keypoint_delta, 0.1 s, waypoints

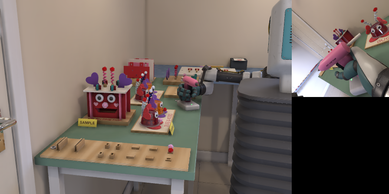R 182 353 1339, -8 5 -100, -99 -10 8, 6, tips 11 17 125, 20 37 103, 5 39 104, -9 28 79, -21 29 87. Base. Camera 434, 0 27 96, 100 0 0

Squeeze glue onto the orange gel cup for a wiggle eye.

R501500512563506495436494505t502474499i501540522m499543518r496559542l496556524 B500500500
